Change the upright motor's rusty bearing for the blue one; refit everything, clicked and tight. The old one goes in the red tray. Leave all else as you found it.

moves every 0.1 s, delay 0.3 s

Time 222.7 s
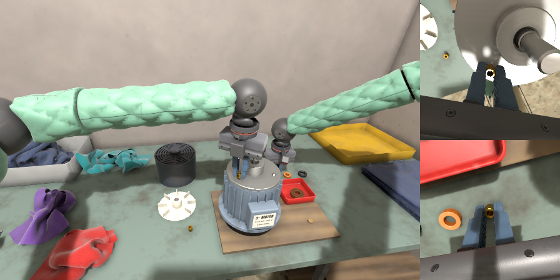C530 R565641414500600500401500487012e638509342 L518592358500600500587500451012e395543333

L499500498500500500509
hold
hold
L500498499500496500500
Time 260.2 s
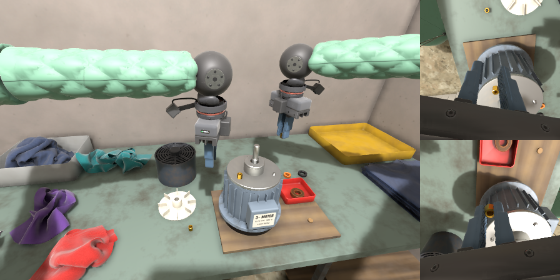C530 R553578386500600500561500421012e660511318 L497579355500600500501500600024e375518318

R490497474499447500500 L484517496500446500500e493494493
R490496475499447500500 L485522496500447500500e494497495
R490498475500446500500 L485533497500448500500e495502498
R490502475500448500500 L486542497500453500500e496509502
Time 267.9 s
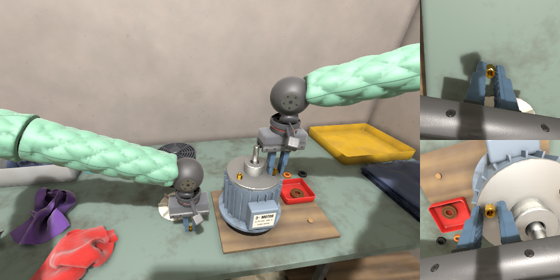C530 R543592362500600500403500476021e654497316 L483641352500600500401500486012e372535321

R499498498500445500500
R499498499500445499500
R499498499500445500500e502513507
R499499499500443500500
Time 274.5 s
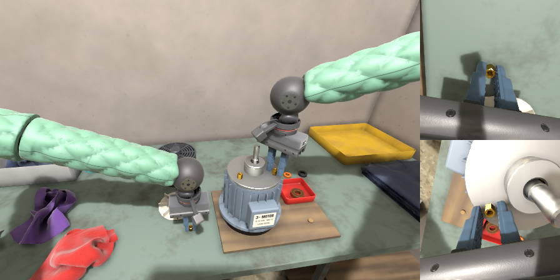C530 R543592362500600500416500555021e650489314 L483641352500600500401500486012e372534321

R499499499500445499500
R499499499500444500500
R500499498500444500500e507523509
R500498498500445500500
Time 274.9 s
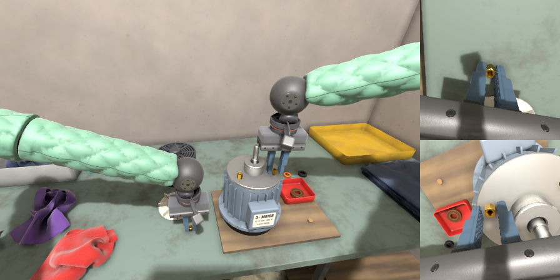C530 R543592362500600500403500477021e654499316 L483641352500600500401500486012e372534321

R500498499500444500500
R499498499500443500500
R499499498500443500500
R499499498500444500500e502513507
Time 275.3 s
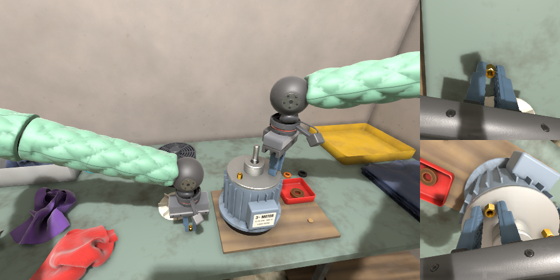C530 R543592362500600500442500419021e657506318 L483641352500600500401500486012e372534321

R500499498500444500500
R500498499501444500500
R500498499501444500500e500510506
R499498498500444500500
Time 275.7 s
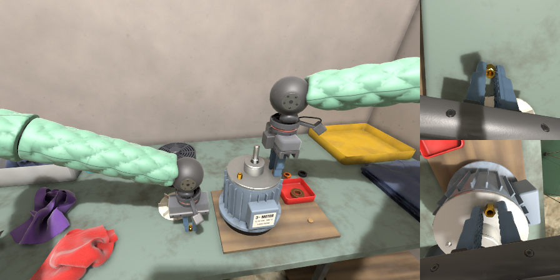C530 R543592362500600500531500405021e660513319 L483641352500600500401500486012e372534321

R499499498500444499500
R499499499500445500500e499509506
R500498499500445500500
R500499498500444500500
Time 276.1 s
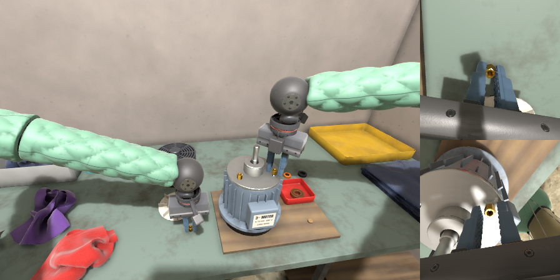C530 R543592362500600500591500459021e660516321 L483641352500600500401500486012e372535321

R499498498500446500500
R499498498500451500500
R499498499500458500500e500508505
R500499499500476500500
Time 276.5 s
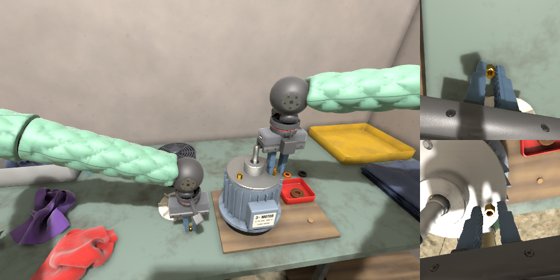C530 R543592362500600500596500528021e661519321 L483641352500600500401500486012e372534321

R500499499500492500500
hold
R499498498500500500479
hold
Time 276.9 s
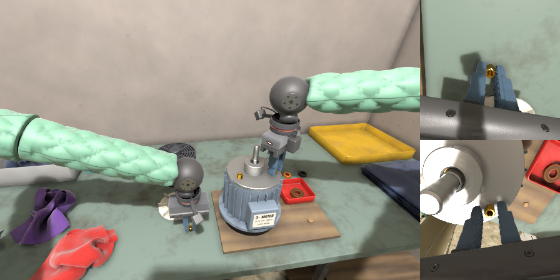C530 R543592362500600500572500570021e661522322 L483641352500600500401500486012e372534321

hold
hold
hold
hold
hold
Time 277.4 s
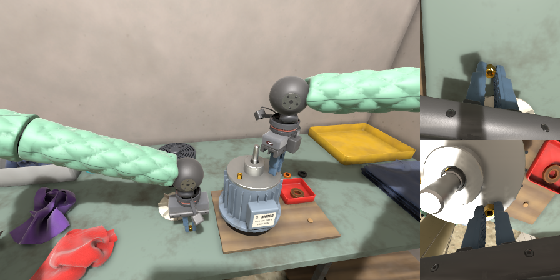C530 R543592362500600500571500570012e661522322 L483641352500600500401500486012e372534321

hold
R500499498501523500500
R500499498501546500500
R500499498500555500500
R500499498500555500500
R499499498500556500500e496492502
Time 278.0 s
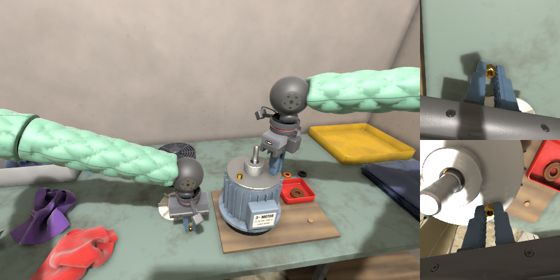C530 R543592362500600500585500552012e661521321 L483641352500600500401500486012e372534321

R499499498500556500500
R499499498500556500500
R499499498500556500500e495491502
R499499498500555500500
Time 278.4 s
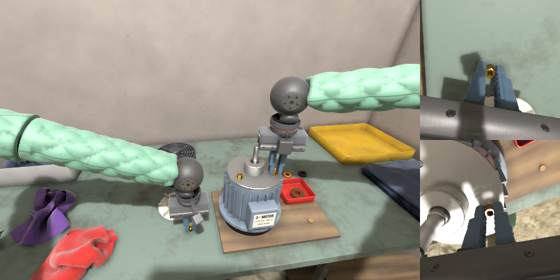C530 R543592362500600500596500474012e661517321 L483641352500600500401500486012e372534321

R499499498500556500500
R499499499500556500500
R499499499500555500500e495490502
R499499499500556500500
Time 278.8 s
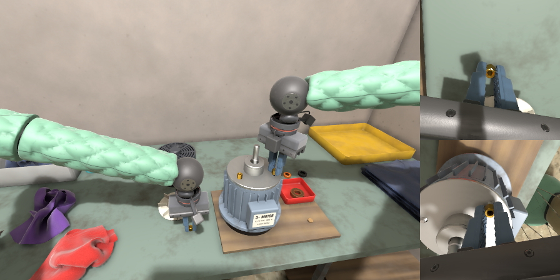C530 R543592362500600500546500411012e659512320 L483641352500600500401500486012e372534321

R499499499500555500500
R499499499501557500500
R499499499501555500500e493487500
R499499499500555500500
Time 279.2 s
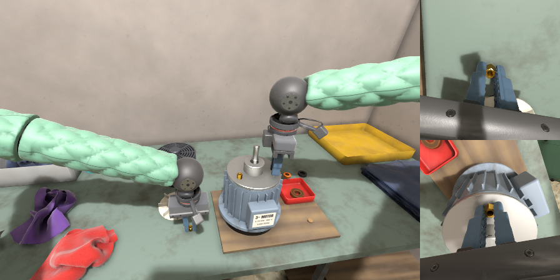C530 R543592362500600500466500406012e657507319 L483641353500600500401500486012e372535321

R499499499500556500500
R499499499501557500500
R499499499501556500500
R500499499500556500500e489481500
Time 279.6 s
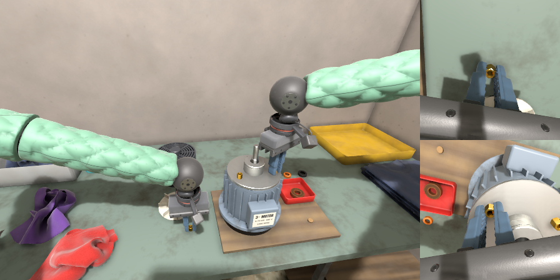C530 R543592362500600500408500461012e655500317 L483641353500600500401500486012e372534321

R500499499500555500500
R500499499501556500500
R500499499501556500500
R500499499500554500500
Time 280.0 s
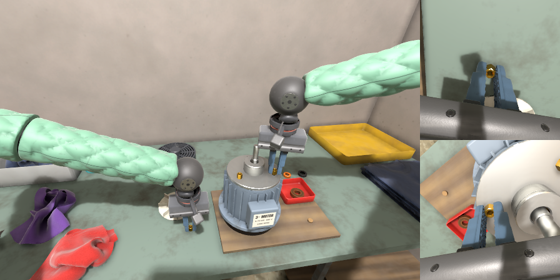C530 R543592362500600500409500541012e651492315 L483641353500600500401500486012e372535321

R500499499500551500510
R500499499500532499509
R499498499500512499500
R500498498500502500500
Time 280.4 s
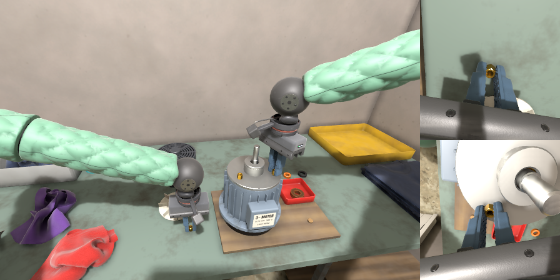C530 R543593362500600500466500594012e644480312 L483641353500600500401500486012e372535321

R500498498
hold
hold
hold
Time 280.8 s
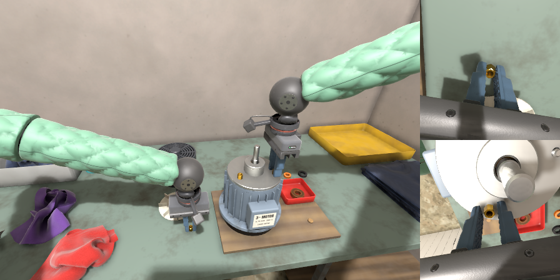C530 R544593362500600499486501599021e643478311 L483641352500600500401500486012e372535321

hold
R500498499501477500500
R500498499501454500500
R500499498500444500500
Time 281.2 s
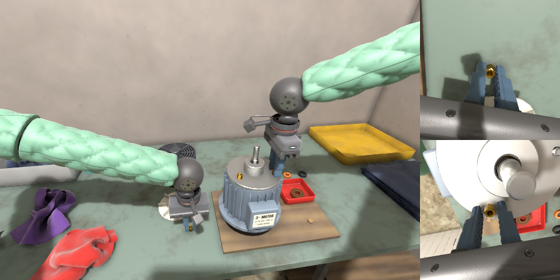C530 R543593362500600500486500599021e643478311 L483641352500600500401500486012e372535321

R500499498500445500500
R499499499500444500500
R499498499500444499500
R499498498500443499500
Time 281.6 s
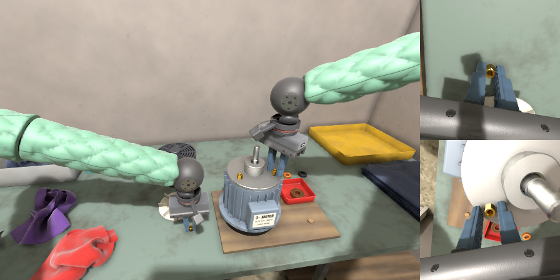C530 R543593362500600500423500563021e650490314 L483641352500600500401500486012e372535321

R499499498500444500500e507525511
R499499499500445500500
R500499499500445500500
R500498498500445500500
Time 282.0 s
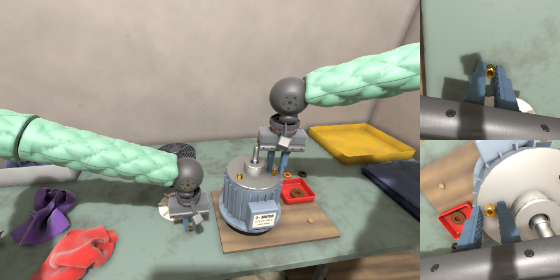C530 R543592362500600500400500496021e654497316 L483641352500600500401500486012e372535321

R500498498500444500500e503517508
R499499498500444500500
R499499499500444500500
R499499499500443500500e501512507
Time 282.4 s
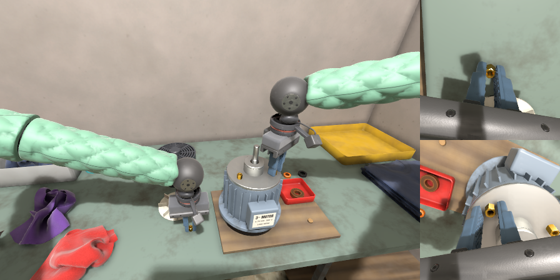C530 R543593362500600500443500418021e658507318 L483641352500600500401500486012e372535321

R500498498501443500500
R500498498501444500500
R499498498500445499500e500509507
R499498499500445499500
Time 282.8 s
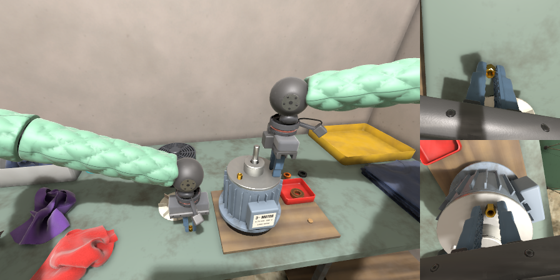C530 R543593362500600500522500402021e660513319 L483641352500600500401500486012e372535321

R499499499500445500500
R500498499500445500500
R500499498500444500500
R499499498500444500500e500508505
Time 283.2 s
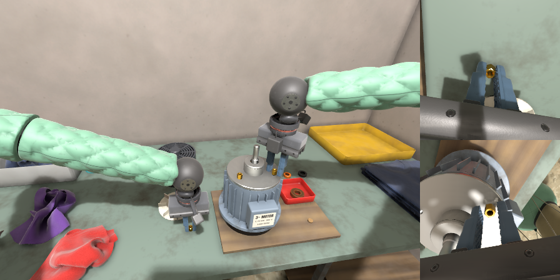C530 R543592362500600500580500440021e660516321 L483641352500600500401500486012e372534321

R499498498500444500500
R500498499500450500500
R500498499500459500500
R499499498500476500500
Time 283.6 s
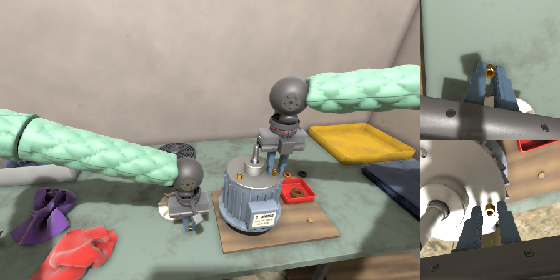C530 R543592362500600500596500528021e661520321 L483641352500600500401500486012e372534321

hold
hold
R500498499500500500479
hold
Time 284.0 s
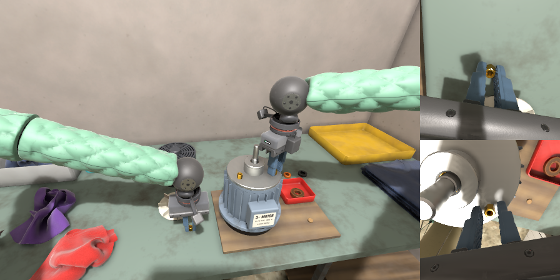C530 R543592362500600500578500562021e661520321 L483641352500600500401500486012e372534321

hold
hold
hold
hold
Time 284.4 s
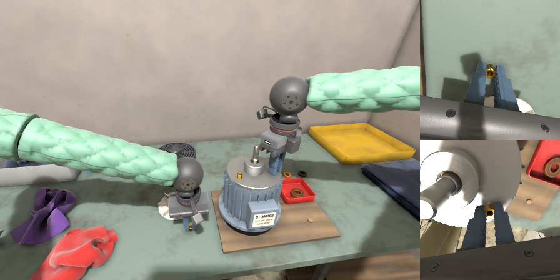C530 R543592362500600500578500562012e661521321 L483641352500600500401500486012e372534321

R500498498500523500500e498499503
R500498498500546500500
R500499498500556500500
R500499498500555500500e495492502
R499498499500557500500
R499498499500556500500e495491502
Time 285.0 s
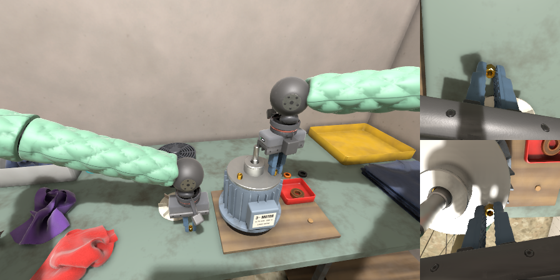C530 R543593362500600500597500525012e661521321 L483641352500600500401500486012e372534321

R499498498500556499500
R500498498500556500500e495491501
R499498499500556500500
R500498499500557500500e494490502
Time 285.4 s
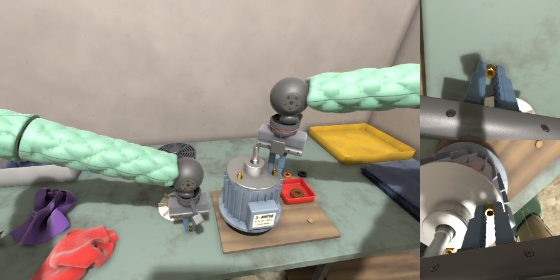C530 R543592362500600500578500437012e660516320 L483641352500600500401500486012e372534321

R499499499500555500500
R499499499500556500500
R499499499500556500500e493488501
R499499499500556500500
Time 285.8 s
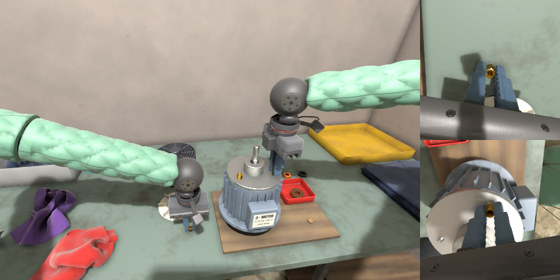C530 R543593362500600500507500400012e659512320 L483641352500600500401500486012e372535321

R499499499500557500500
R499499499500556500500e492484501
R499498499500555500500
R500498499500556500500
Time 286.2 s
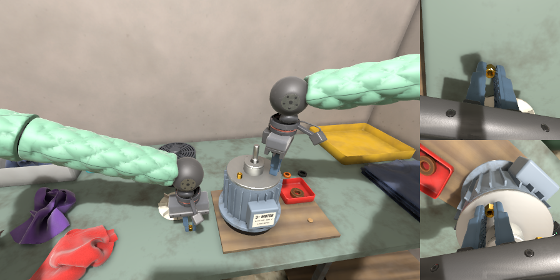C530 R543592362500600500431500428012e657506318 L483641353500600500401500486012e372534321

R500498499500556500500e490482499
R499498499500556500500
R499498499500556500500
R499499499500555500500e486478500
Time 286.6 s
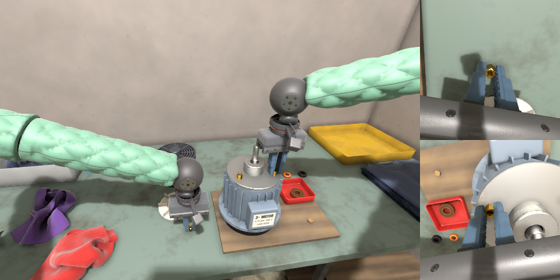C530 R543593362500600500400500501012e654499316 L483641353500600500401500486012e372535321

R500499499500555500500
R500499499500555500500
R500499499500556500500
R500499499500552499510
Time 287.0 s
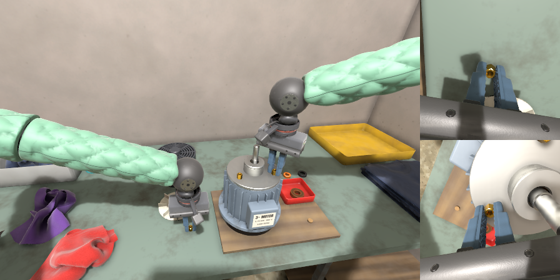C530 R543593362500600500433500574012e649489314 L483641353500600500401500486012e372535321

R500498499500532499509
R499498499501512500500
R500498498
hold
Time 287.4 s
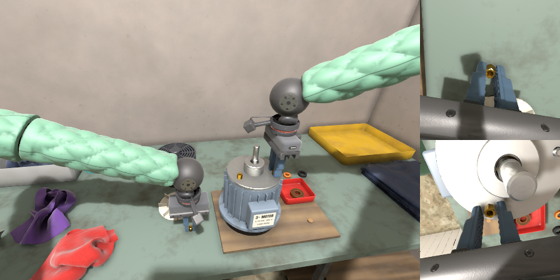C530 R543593362500600499494501600021e643478312 L483641353500600500401500486012e372535321

hold
hold
hold
hold
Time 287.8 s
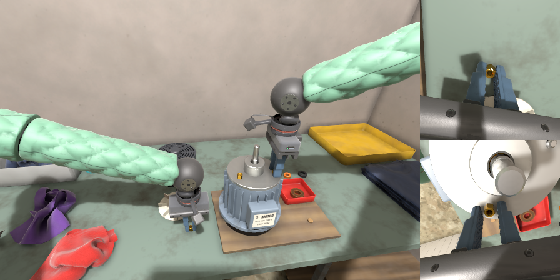C530 R543593362500600500496500600021e643478311 L483641352500600500401500486012e372534321

R500499498500477499500
R500499498500454499500
R500499499500444500500
R500498499500444500500
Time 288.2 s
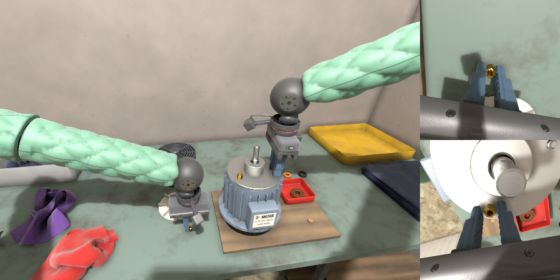C530 R543593362500600500484500599021e644479311 L483641352500600500401500486012e372535321

R499498499500444500500
R499499498500444500500e510528512
R499499498500444500500
R499499498500443499500
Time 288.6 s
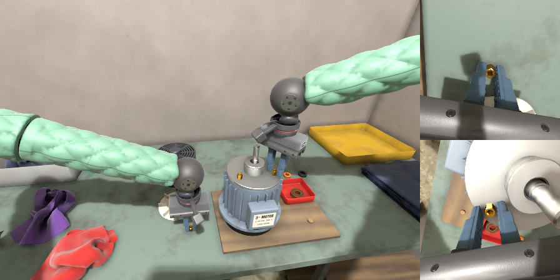C530 R543593362500600500423500564021e650489314 L483641352500600500401500486012e372534321

R500498499500444499500e505521511
R500498499500444500500
R500499499500444500500
R499499498500444500500
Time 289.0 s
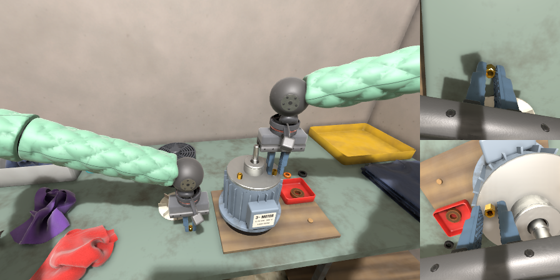C530 R543593362500600500403500477021e655501317 L483641352500600500401500486012e372534321

R499498498500444500500
R499498498500444500500e502514507
R500499498500444500500
R500499499500444500500
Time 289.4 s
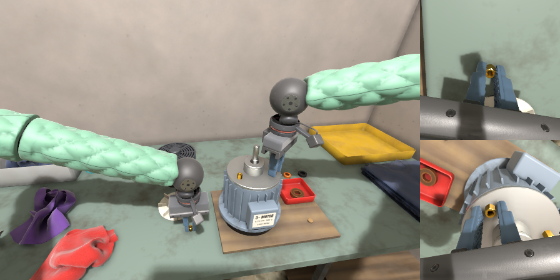C530 R543593362500600500451500413021e658508318 L483641352500600500401500486012e372534321

R499498499500444500500e500510507
R499498498501443500500
R500498498501445500500
R500499499500443499500
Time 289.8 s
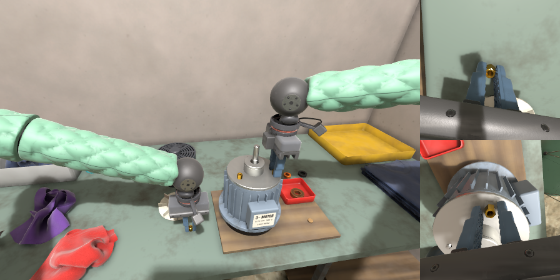C530 R543593362500600499531500405021e660514320 L483641352500600500401500486012e372534321

R499499499500444500500e498507506
R499498499500443500500
R500498498500444500500e500509505
R499498498500445500500
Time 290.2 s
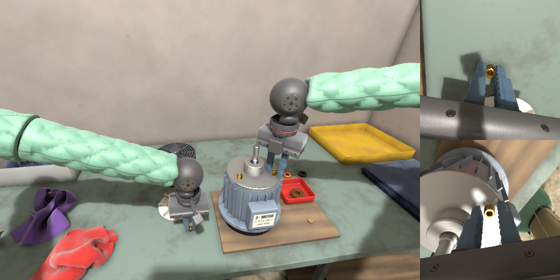C530 R543593362500600500591500458021e660517321 L483641352500600500401500486012e372534321

R499499498500452500500
R499499499500459500500
R500498499500476500500
hold
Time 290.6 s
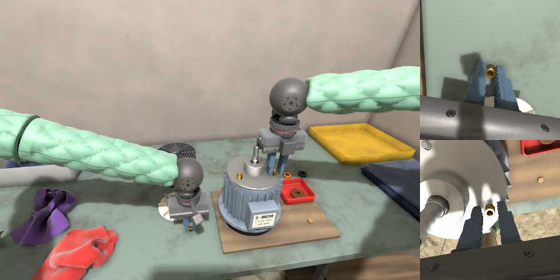C530 R543593362500600500594500534021e661520321 L483641352500600500401500486012e372535321

hold
R499499498501500500479
hold
hold
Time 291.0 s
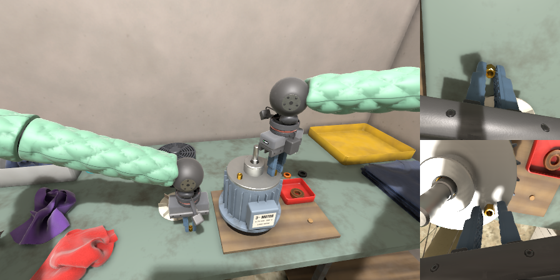C530 R543593362500600500584500554021e661521321 L483641352500600500401500486012e372535321

hold
hold
hold
R500498499500523500500e498500503
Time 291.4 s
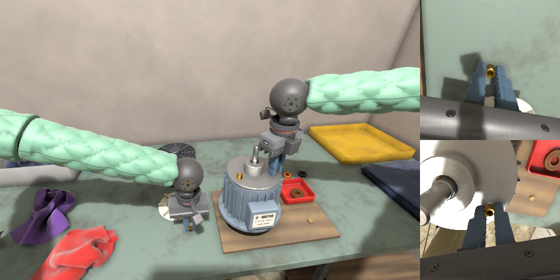C530 R543593362500600500584500554012e661521321 L483641352500600500401500486012e372535321

R500498499500546500500
R500498499500555500500
R499498499500556500500e496492502
R499498499500556500500
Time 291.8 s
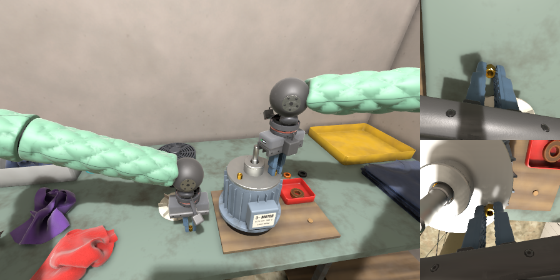C530 R543593362500600500597500524012e661520321 L483641352500600500401500486012e372535321

R500498499500555500500
R500498499500555500500
R500498499500556500500e496492501
R500498499500556500500
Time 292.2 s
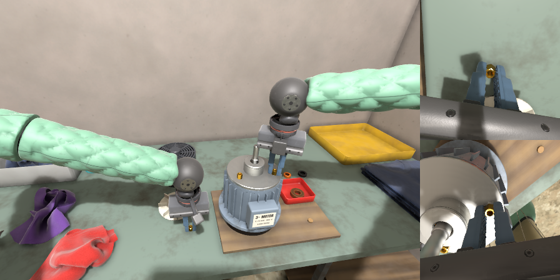C530 R543593362500600500584500445012e660517321 L483641352500600500401500486012e372534321

R500498499500556500500
R500498499500556500500e493488502
R500498499500556500500
R500498499500555500500
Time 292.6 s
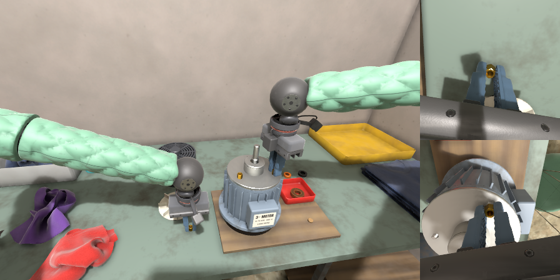C530 R543593362500600500516500401012e659513320 L483641352500600500401500486012e372534321

R500498499500556500500e493485500
R500498499500556500500e492487501
R500498498500557500500
R500498498500556500500
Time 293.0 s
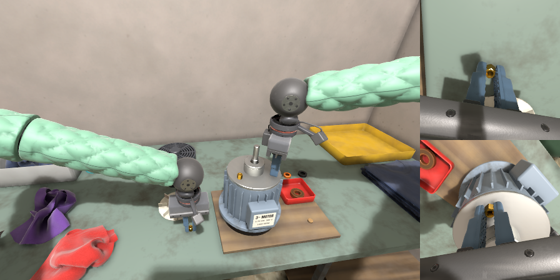C530 R543593362500600500439500420012e658508319 L483641353500600500401500486012e372535321

R499498498500556500500e490482501
R499498499500555500500
R500498499500556500500
R500498498500556500500
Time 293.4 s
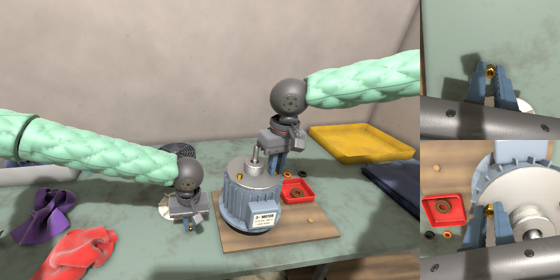C530 R543593362500600500400500491012e655501317 L483641352500600500401500486012e372534321

R500498498500556500500
R500498498500555500500
R499498498500556500500
R499498499500556500500e480475499
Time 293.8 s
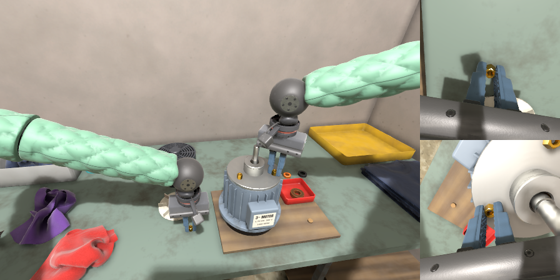C530 R543593362500600500426500567012e651491315 L483641352500600500401500486012e372535321

R499498499500552500510
R500498499500531500509
R500498499500512500500
hold
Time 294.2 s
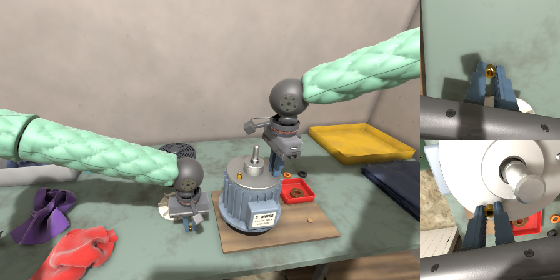C530 R543593362500600500496500600012e644479312 L483641353500600500401500486012e372534321

R500498498
hold
hold
hold
